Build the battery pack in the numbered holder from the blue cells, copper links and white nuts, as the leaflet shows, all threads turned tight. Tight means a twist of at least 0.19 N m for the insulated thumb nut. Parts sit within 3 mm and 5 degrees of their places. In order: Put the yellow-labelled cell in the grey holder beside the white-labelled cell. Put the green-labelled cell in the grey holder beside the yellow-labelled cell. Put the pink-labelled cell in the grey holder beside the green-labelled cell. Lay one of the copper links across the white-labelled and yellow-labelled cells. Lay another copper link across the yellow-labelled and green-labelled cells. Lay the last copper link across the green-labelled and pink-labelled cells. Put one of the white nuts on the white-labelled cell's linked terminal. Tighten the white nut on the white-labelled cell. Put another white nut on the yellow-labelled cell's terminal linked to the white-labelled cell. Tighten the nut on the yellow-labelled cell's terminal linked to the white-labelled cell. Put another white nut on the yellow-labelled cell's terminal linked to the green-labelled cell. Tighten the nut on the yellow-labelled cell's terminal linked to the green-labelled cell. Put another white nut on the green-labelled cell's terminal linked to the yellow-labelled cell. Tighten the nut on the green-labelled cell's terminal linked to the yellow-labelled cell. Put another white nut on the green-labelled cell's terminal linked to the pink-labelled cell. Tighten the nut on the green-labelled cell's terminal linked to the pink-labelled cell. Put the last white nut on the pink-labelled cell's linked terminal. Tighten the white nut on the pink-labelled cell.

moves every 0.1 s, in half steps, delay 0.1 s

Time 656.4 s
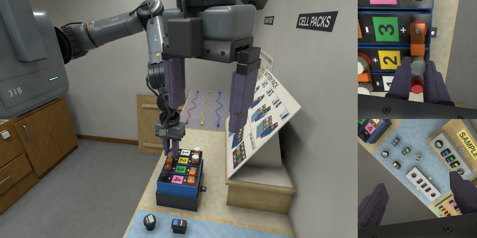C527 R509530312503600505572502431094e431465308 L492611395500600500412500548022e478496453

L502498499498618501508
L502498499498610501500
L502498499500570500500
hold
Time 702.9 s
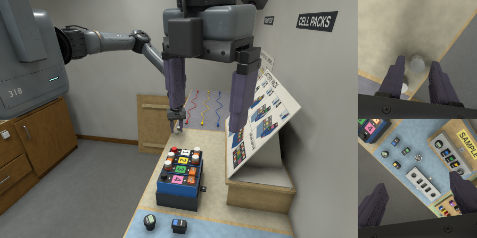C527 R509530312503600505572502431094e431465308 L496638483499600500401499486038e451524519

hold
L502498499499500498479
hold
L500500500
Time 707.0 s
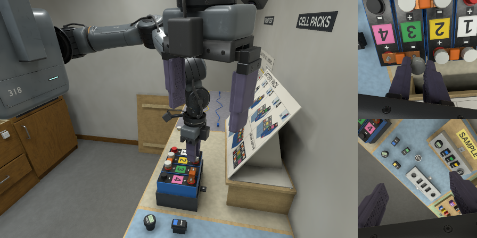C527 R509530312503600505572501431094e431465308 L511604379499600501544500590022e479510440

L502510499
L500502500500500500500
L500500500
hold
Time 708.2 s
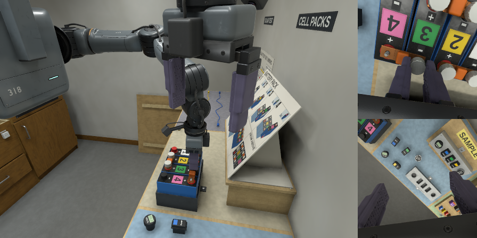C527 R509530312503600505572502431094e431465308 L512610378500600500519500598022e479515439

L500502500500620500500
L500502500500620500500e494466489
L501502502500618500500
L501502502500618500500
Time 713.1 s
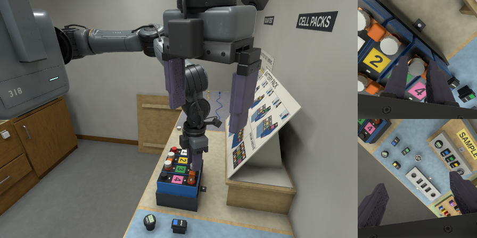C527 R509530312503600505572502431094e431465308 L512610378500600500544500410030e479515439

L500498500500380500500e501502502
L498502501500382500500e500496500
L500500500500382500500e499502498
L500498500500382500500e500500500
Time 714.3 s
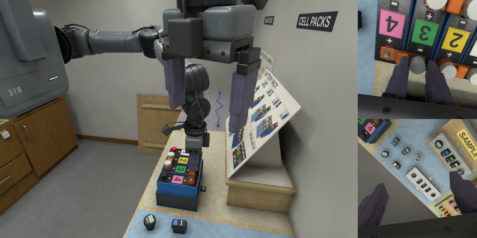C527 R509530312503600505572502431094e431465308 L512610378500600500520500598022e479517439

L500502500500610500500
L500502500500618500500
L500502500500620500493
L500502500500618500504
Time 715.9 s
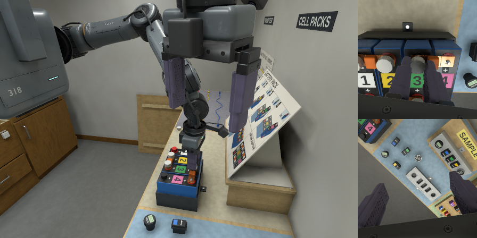C527 R509530312503600505572502431094e431465308 L512610379499600500452500412022e476501433

L504502499499620498500e500500500
L503502498499618498500e500500500
L503502498499618498500e501502502
L503502498499618498500e501502502
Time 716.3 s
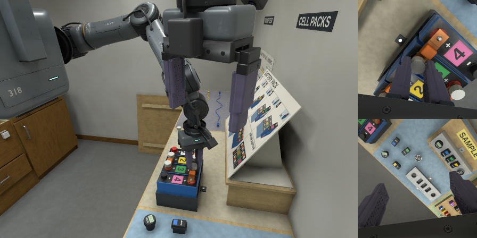C527 R509530312503600505572502431094e431465308 L512610379500600500402500482022e476501433

L502502499500618500500e501502504
L502502499500618500510e499500498
L500502497498618501508
L500502497500612500500
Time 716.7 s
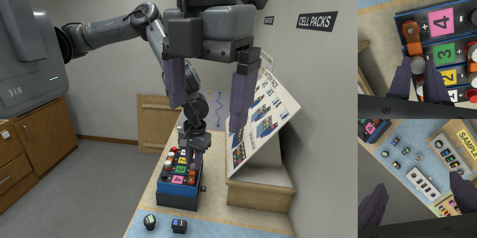C527 R509530312503600505572502431094e431465308 L512610379500600500424500565022e476501433

L500500497500570500500
L500498500500524500500
hold
hold
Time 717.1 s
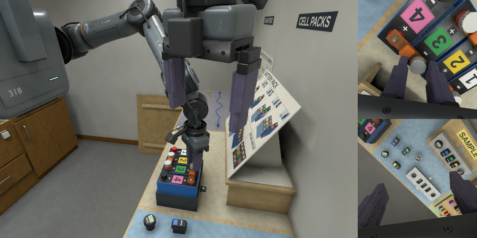C527 R509530312503600505572502431094e431465308 L512610378500600500459500591030e474497430

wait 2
L500502500500450500500e513526523
L500502500500400500500
L501500502500382500500
L502500499500382500500
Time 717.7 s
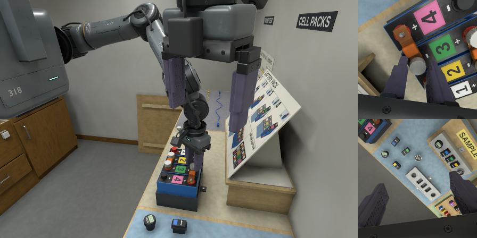C527 R509530312503600505572502431094e431465308 L512610378500600500428500570030e476502433

L500500500500382500500
L500500500500382500500
L500500500500382500500
L500500500500382500500e503522507
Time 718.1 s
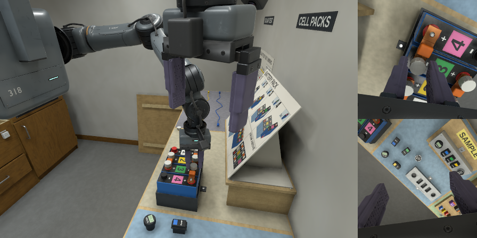C527 R509530312503600505572502431094e431465308 L512610378500600500401500487030e478509437

L500500500500382500500
L500500500500382500500
L500502500500382500500e501518504
L500500500500382500500e500504497
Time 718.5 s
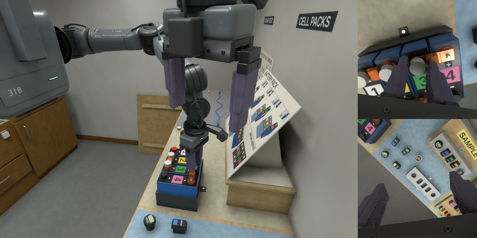C527 R509530312503600505572502431094e431465308 L512610378500600500448500415030e479515439

Re497496500 L500500500500382500500e499498496
L502500499500380500500e498498497
L497502502501382502500e499506498
L502496499500382500500e499498498
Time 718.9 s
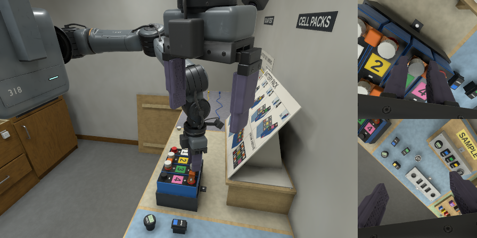C527 R509531312503600505572502431094e431465308 L512611378500600500534500406030e479515439

L500500500500382500500e499496498
L499500498500382500500e503500500
L500500500500382500500e501504502
L500502500500382500500e499500498
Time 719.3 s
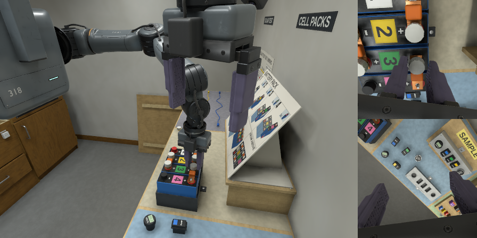C527 R509530312503600505572502431094e431465308 L512610378500600500595500467030e479515439

L500500500500382500500e500502500
L500498500500380500500e500498500
L498500501500380500500e500496500
L502500499500382500487e502500499
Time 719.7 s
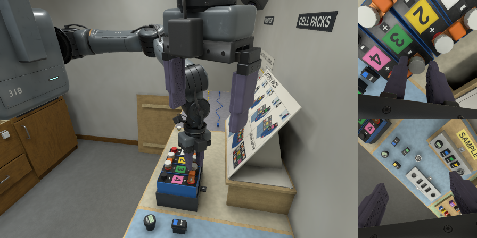C527 R509530312503600505572502431094e431465308 L512610378500600500584500554030e479516439

L500502500498382501500
L500500500498398501500
L501500502500480500500
L500500500502570499500e499478493
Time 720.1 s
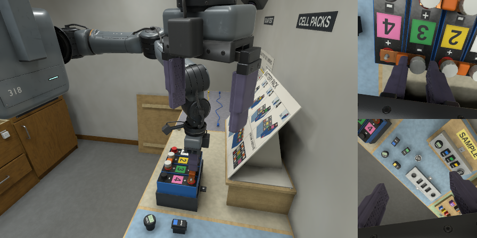C527 R509530312503600505572502431094e431465308 L512610378500600500516501599030e479518440

L500500500500612500500
L500500500500618500500
L500500500500618500493e496470488
L501500502500618500504
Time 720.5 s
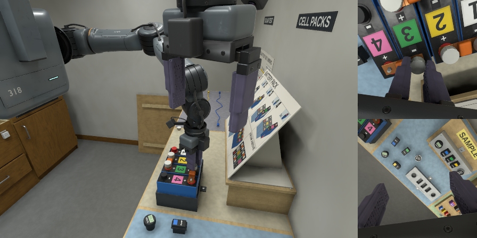C527 R509530312503600505572502431094e431465308 L512610378500600500574500567022e479514438

L501500502502618499500
L501500502500618497500e492464483
L501500502499618498500
L501500502500618500500
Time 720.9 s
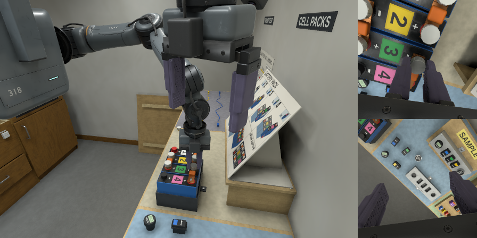C527 R509530312503600505572502431094e431465308 L512610378500600500596500473022e477505435

L504500502502618499500
L504500502500620497500e496488495
L504500502499618498500e500498500
L503500500500618500500e500500500
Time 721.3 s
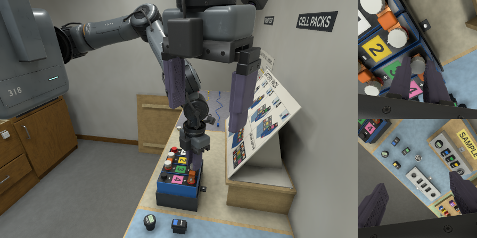C527 R509530312503600505572502431094e431465308 L512610378500600500539500408022e476501433

L503500500500618497500e500500500
L504500499499618498500e500500500
L504500499499618498500e500500500
L504500499499618498500e501502502
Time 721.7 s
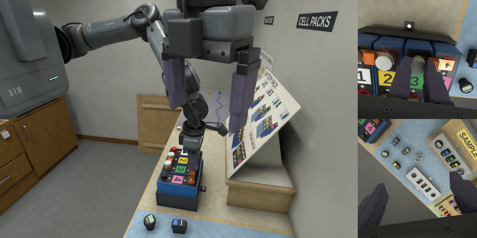C527 R509530312503600505572502431094e431465308 L512610378499600500462500407022e476501433

L504500499499618498500e501502502
L503500498499618498500e501504502
L503500498499618498500e500502500
L503500498500620500500e498496501
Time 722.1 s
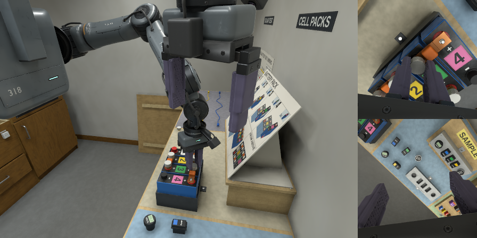C527 R509530312503600505572502431094e431465308 L512610379500600500404500471022e476502433

L502500499500618500500e500500500
L502500499500618500510e500500500
L500500497498620501508
L500500497498610501500
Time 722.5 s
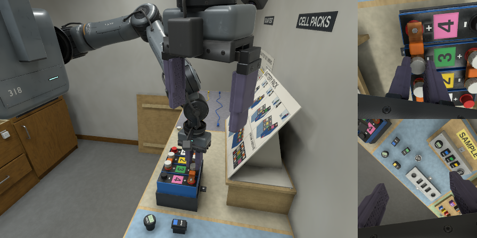C527 R509530312503600505572502431094e431465308 L512610379500600500418500557022e476501433

L502500499500568500500
L500500500500524500500
L500498500500504500500
hold
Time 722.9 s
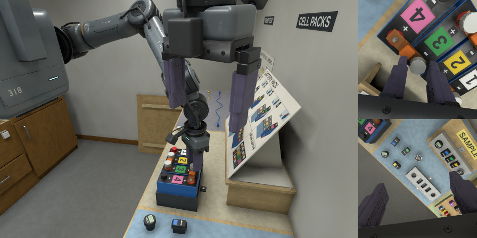C527 R509530312503600505572502431094e431465308 L512610378500600500458500591030e475498430

hold
hold
L499502498500450500500e511524517
L500502500500400500500
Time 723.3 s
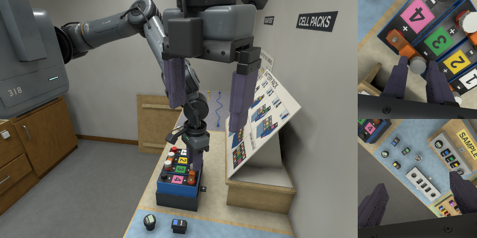C527 R509530312503600505572502431094e431465308 L512610378500600500454500589030e474498430

L501500502500382500500
L500500500500382500500
L500500500500382500500
L500500500500382500500
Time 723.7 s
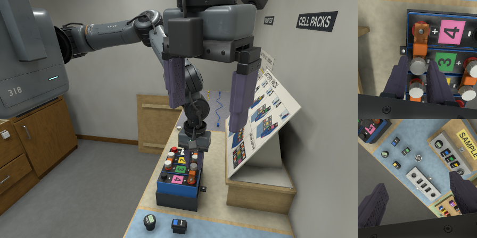C527 R509530312503600505572502431094e431465308 L512610378500600500402500521030e477506435

L500500500500382500500
L498502501500382500500
L500500500500382500500e503522507
L500500500501382502500
